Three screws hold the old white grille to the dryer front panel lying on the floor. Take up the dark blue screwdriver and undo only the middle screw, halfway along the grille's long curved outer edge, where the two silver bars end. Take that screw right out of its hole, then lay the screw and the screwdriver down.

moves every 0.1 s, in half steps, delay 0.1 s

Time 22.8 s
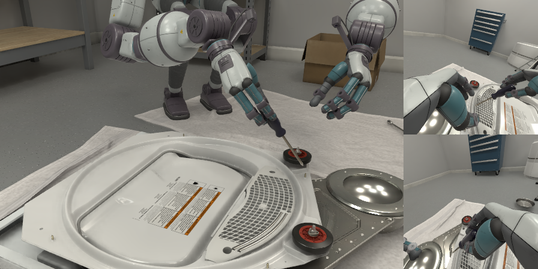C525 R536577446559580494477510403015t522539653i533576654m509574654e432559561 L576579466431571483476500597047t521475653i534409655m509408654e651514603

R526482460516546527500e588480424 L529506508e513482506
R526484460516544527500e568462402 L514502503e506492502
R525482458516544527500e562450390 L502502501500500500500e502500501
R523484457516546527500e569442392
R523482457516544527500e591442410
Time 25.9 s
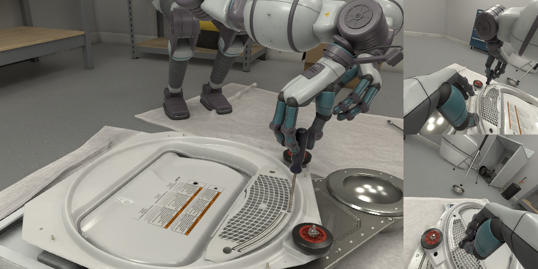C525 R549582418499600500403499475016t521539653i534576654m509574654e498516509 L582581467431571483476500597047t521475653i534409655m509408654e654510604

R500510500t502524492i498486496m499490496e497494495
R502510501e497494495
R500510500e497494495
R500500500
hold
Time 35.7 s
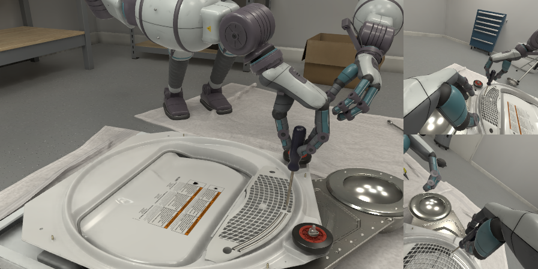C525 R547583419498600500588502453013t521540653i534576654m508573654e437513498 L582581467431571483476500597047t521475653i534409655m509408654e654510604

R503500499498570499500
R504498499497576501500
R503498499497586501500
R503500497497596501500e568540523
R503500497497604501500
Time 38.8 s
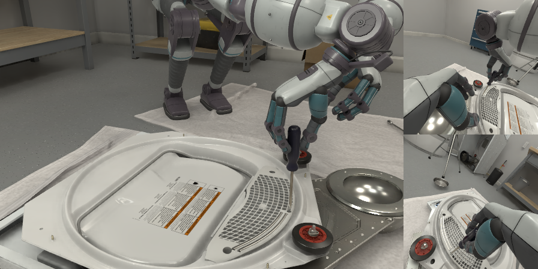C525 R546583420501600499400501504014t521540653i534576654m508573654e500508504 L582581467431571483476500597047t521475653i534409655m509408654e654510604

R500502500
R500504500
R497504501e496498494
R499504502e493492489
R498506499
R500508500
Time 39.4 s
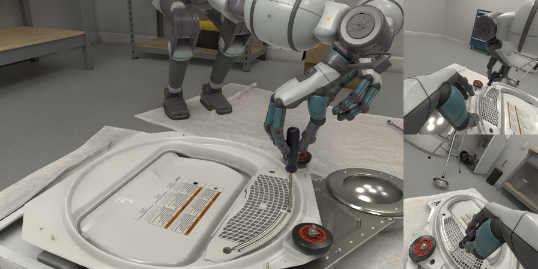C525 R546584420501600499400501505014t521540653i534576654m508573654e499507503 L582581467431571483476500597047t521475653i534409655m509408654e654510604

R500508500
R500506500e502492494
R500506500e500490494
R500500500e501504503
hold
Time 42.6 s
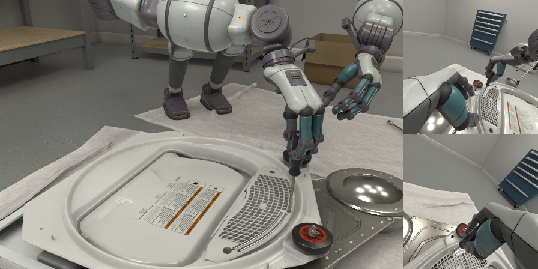C525 R548585419500600498534498406014t521540653i534576654m508573654e439515499 L582580468431571483476500597047t521475653i534409655m509408654e654510604

R496512501503424499500
R496514501503424499500
R496512501503424499500
R496512501504426499500
R496512499504426499500
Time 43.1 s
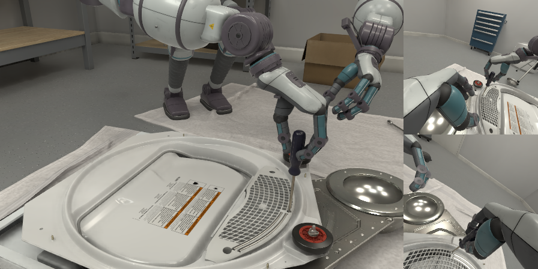C525 R548585419500600498586499449014t521540653i534576654m508573654e433505494 L582580468431571483476500597047t521475653i534409655m509408654e654510604

R498512499502424501500
R497512501500422500500
R497514501502422501500
R497512501502422501500
R499512502501422503500
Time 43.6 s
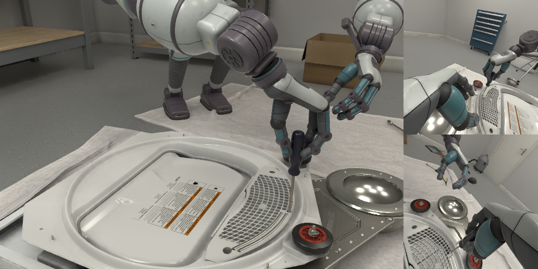C525 R548585419502600498599499515014t521540653i534576654m508573654e447504492 L582580468431571483476500597047t521475653i534409655m509408654e654510604

R497512501501430503500
R499512502501456503500
hold
hold
R497512501 L500502500
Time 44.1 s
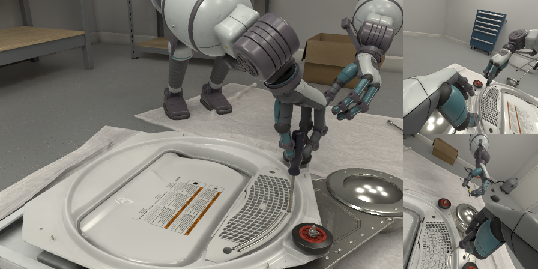C525 R548585419502600499585498553014t521540653i534576654m508573654e469500490 L582580468431571483476500597047t521475653i534409655m509408654e654510604

R497508501
R497498501 L500502500
R497490501499506502500
R498486499499534502500
R498486499500562500500e385518504
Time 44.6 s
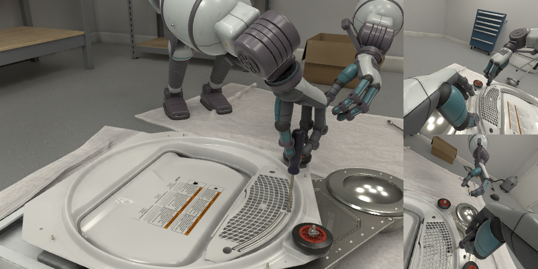C525 R548584419501600499587500549014t521540653i534576654m508573654e467500490 L582581468431571483476500597047t521475653i534409655m509408654e654510604

R497492501501574498500
R499496504499574497500 L500500500
R499498504499572497500
R499500504499566497500
R499498502499562497500
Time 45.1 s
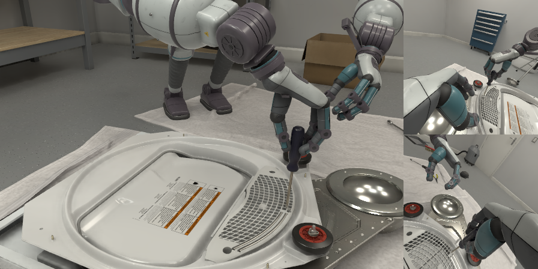C525 R547583419499600499599501487014t521540653i534576654m508573654e441503492 L582581468431571483476500597047t521475653i534409655m509408654e654510604

R499498502499560497500
R499500502499560497500
R501500503499562497500
R499500502498562499500
R500498500498562499500
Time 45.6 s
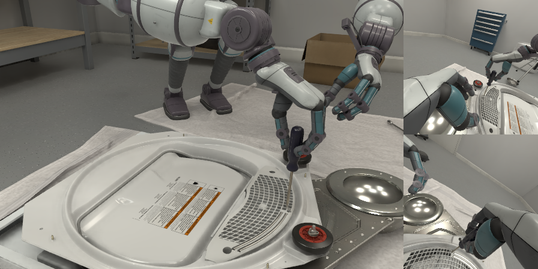C525 R547583420500600499577500436014t521540653i534576654m508573654e431505494 L582581468431571483476500597047t521475653i534409655m509408654e654510604

R502498501498570499500
R502498501498580499500
R500500500497590501500
R500500500499600502500e580542518
R500500500499610502500
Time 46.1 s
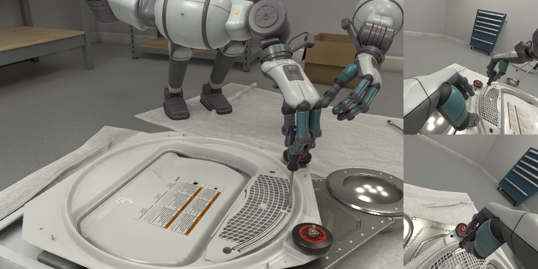C525 R547583420501600499516499401014t521540653i534576654m508573654e438516500 L582581468431571483476500597047t521475653i534409655m509408654e654510604

R500498500497612501500e620526512
R501500504499612502500
R499500502499612502500e640500509
R499500502501612503500 L500500500
R498500499501612503500
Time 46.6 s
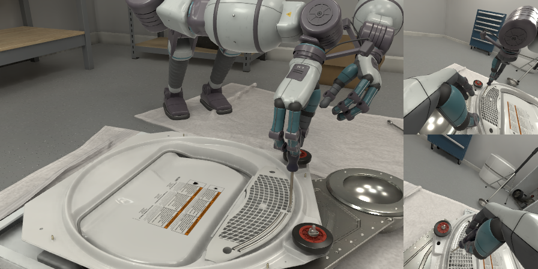C525 R546583420503600499425501434014t521540653i534576654m508573654e467522504 L582581468431571483476500597047t521475653i534409655m509408654e654510604

R501500503501606503500
R500500506501586503500
R501498504501558503500e577444492
R499500504501530503500
L500500500
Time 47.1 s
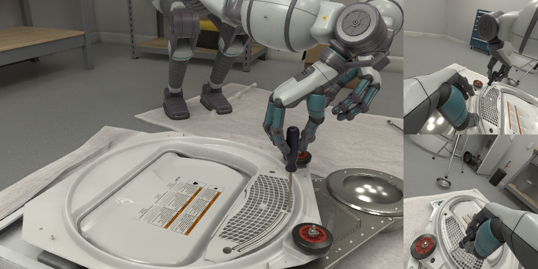C525 R546584420502600499400502503014t521540653i534576654m508573654e497511505 L582581468431571483476500597047t521475653i534409655m509408654e654510604

R501500503
hold
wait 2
R500500500
R503502499
R504504499e506488494
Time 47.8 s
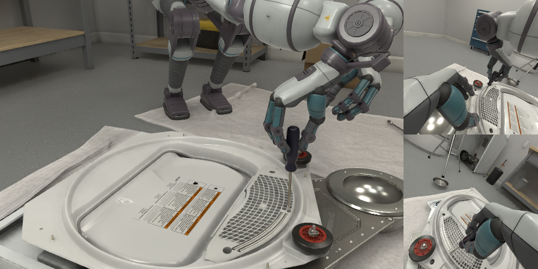C525 R546584420501600499400501505014t521540653i534576654m508573654e500509504 L582581468431571483476500597047t521475653i534409655m509408654e654510604

R504506499e503486492
R501506498e500490494
R500506500e497496495
R500506500e499496496
R500506500e501494496
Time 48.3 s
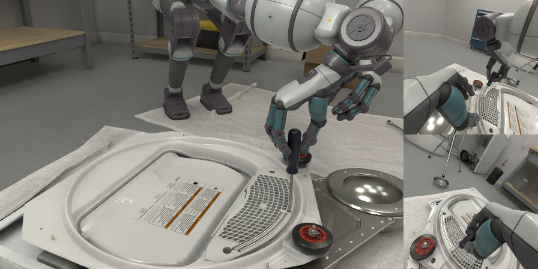C525 R547585420501600499400501505014t521540653i534576654m508573654e500507503 L582581468431571483476500597047t521475653i534409655m509408654e654510604

R500500500
hold
R500500500
hold
hold
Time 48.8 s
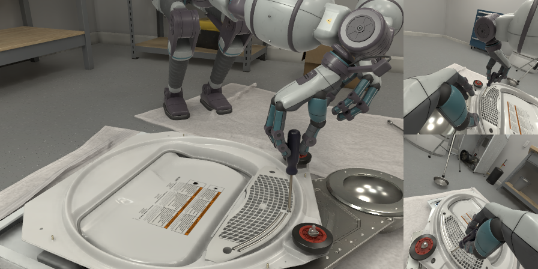C525 R547585420501600499400501505014t521540653i534576654m508573654e500506503 L582581468431571483476500597047t521475653i534409655m509408654e654510604

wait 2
R500504500
R500508500
R503510499
R503508497
R504508495
R504510495500498500500
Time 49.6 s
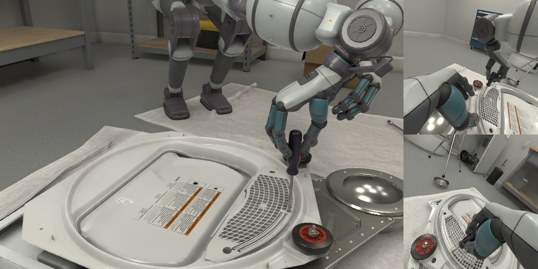C525 R547585420501600499400501505014t521540653i534576654m508573654e502505503 L582581468431571483476500597047t521475653i534409655m509408654e654510604

R503510497500478500500
R501510498500452500500
R498510499498434499500
R499510502499426497500 L500502500
R499510502499424497500
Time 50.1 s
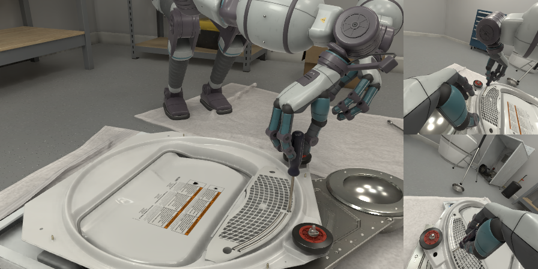C525 R548585419500600499405500469014t521540653i534576654m508573654e492511502 L582581468431571483476500597047t521475653i534409655m509408654e654510604

R499512502500424500500
R499512504500424500500
R499510504501424498500
R497512503501422498500
R499512504501422498500
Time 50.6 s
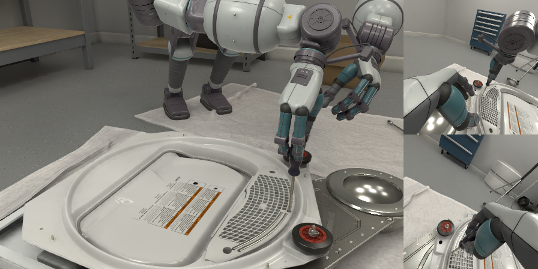C525 R548585419500600499446499416014t521540653i534576654m508573654e466518500 L582581468431571483476500597047t521475653i534409655m509408654e654510604

R499512504501424498500
R497512501501424496500
R497512503501422496500
R497512503501422498500
R497512503501424498500
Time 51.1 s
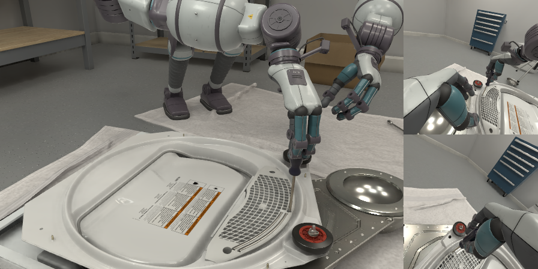C525 R548585419500600499513499401014t521540653i534576654m508573654e444516499 L582581468431571483476500597047t521475653i534409655m509408654e654510604

R497512501501424498500
R496512501503424499500
R495512503503422499500
R496512501503424499500
R496512501503426497500
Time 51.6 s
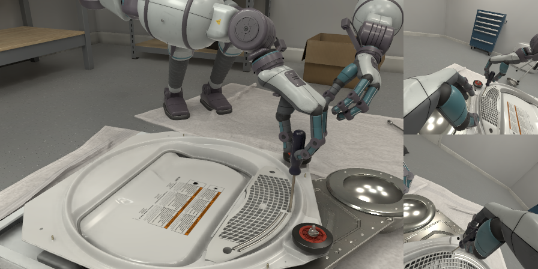C525 R548585419500600498574498432014t521540653i534576654m508573654e433507495 L582581468431571483476500597047t521475653i534409655m509408654e654510604

R496512501505428497500
R496512501503424499500
R498512499499420502500
R498514499499420502500
R497514501500422500500
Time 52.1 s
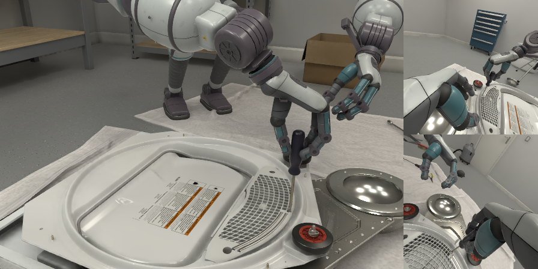C525 R548585419501600498600499494014t521540653i533576654m508573654e440503492 L582581468431571483476500597047t521475653i534409655m509408654e654510604

R497512501502422501500
R500512500501422503500t502519494
R499512502501442504500
R497512503499472504500
hold
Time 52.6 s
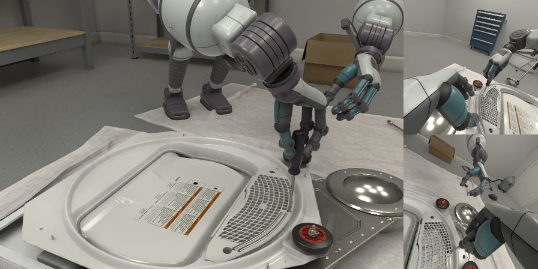C525 R548585419503600499586498552014t521540653i533576654m508573654e466500490 L581581468431570483476500597047t521475653i534409655m509408654e653510604

R497512501
R498512499501500503500
R496504499
R496494501
R497488501499520502500
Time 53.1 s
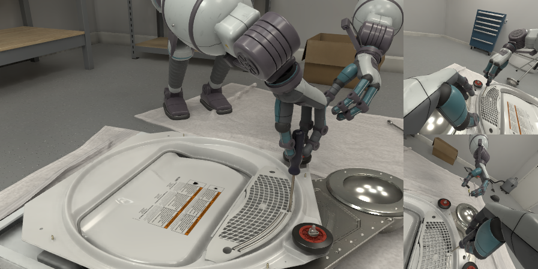C525 R548585419502600499585499553014t521540653i534576654m508573654e469499490 L582581468431571483476500597047t521475653i534409655m509408654e654510604

R500484500499550502500e398514502
R497490501498570499500e378518506
R497496503499574497500e387516511
R499500504499572497500
R499498502499568497500
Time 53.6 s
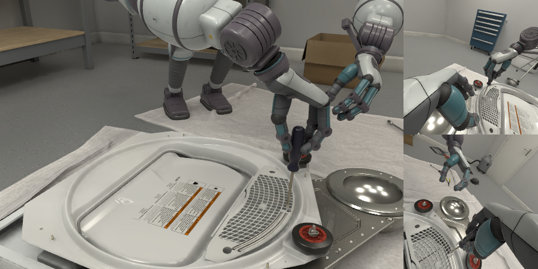C525 R547583419499600498600501505014t521540653i534576654m508573654e447502491 L582581468431571483476500597047t521475653i534409655m509408654e654510605

R501500504499564496500 L500500500
R499498502499560497500e454506512
R499498502499558497500
R501498503499560497500
R499500502498562499500
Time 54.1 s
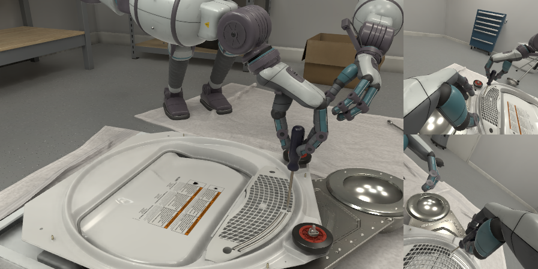C525 R547583419500600498587499451014t521540653i534576654m508573654e433504493 L582581468431571483476500597047t521475653i534409655m509408654e654510604

R502500501498562499500
R502500501498564499500
R500500500498576499500e525540519
R500498500497588501500
R502496501497598501500
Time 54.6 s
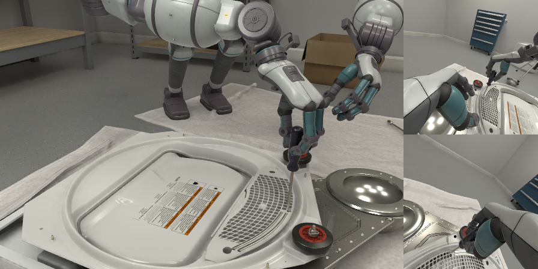C525 R547583419500600499541499409014t521540653i534576654m508573654e434511498 L582581468431571483476500597047t521475653i534409655m509408654e654510604

R500498500497606501500e593542518
R500500500497610501500
R502500501497612501500e628520513
R501502503499612502500
R499500502499612502500e646494510
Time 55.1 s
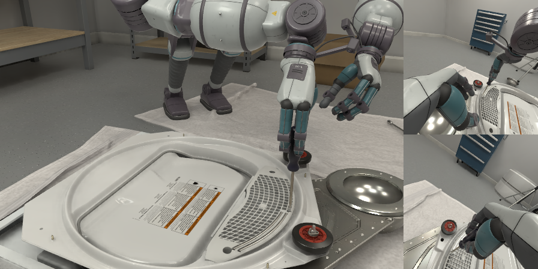C525 R547583419501600499448499415014t521540653i534576654m508573654e457521503 L582581468431571483476500597047t521475653i534409655m509408654e654510604

R499500502501612503500
R500500500501612503500
R501500504501596503500
R500498506501574503500e597436494
R499498504499544502500
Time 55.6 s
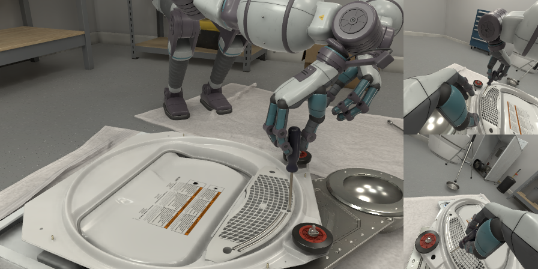C525 R546584420502600499400501492014t521540653i534576654m508573654e493515505 L582581468431571483476500597047t521475653i534409655m509408654e654510604

R500498500499518502500 L500500500
hold
R500498500
hold
hold
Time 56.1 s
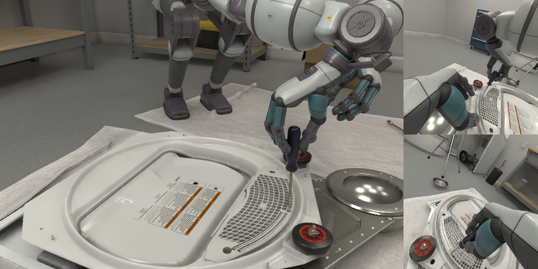C525 R546583420501600499400501505014t521540653i534576654m508573654e501509504 L582581468431571483476500597047t521475653i534409655m509408654e654510604

hold
R502502501
R504504501e502492494
R504504501e502490494
R501504498e500492494
R500506500e499494496
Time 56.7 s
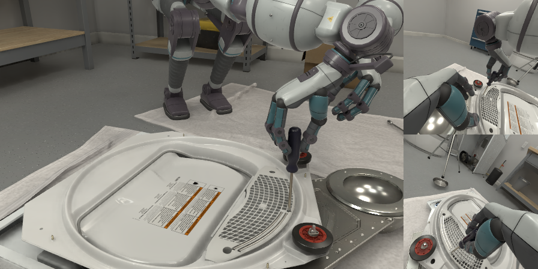C525 R547584420501600499400501505014t521540653i534576654m508573654e501507504 L582581468431571483476500597047t521475653i534409655m509408654e654510604

R498508499e499494496
R500508500e501494496
R500498500
hold
R500500500
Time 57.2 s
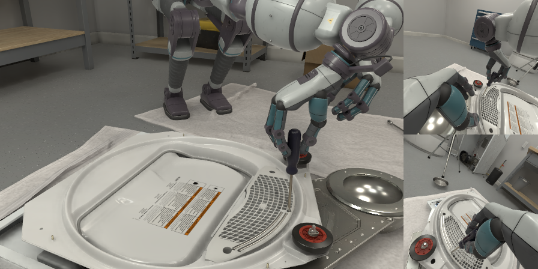C525 R547585420501600499400501505014t521540653i534576654m508573654e501506503 L582581468431571483476500597047t521475653i534409655m509408654e654510604

hold
hold
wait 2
R500504500
R500508500
R503510499
